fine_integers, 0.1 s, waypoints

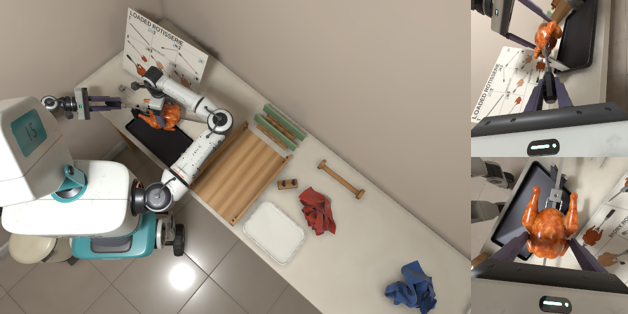R 471 -206 120, -2 -4 -100, 98 -22 -1, 112. L 528 16 88, 23 -92 -32, -63 11 -77, 27. Base. Camera -128 -398 1286, 32 -9 -94, -2 -100 9
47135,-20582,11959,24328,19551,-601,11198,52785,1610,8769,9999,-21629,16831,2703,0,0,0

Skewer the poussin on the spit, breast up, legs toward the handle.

47212,-20461,13403,24359,19589,-532,11198,52948,1648,8508,10399,-21512,16886,0,-67,4,-4
